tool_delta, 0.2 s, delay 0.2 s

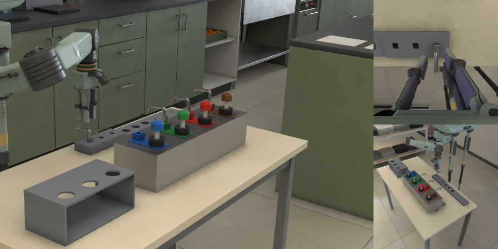R -289 632 1910, 2 100 -1, -56 0 -83, 30. Base. Camera 753, 2 32 95, 100 -5 0

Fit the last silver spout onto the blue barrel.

R499500528 B500500500
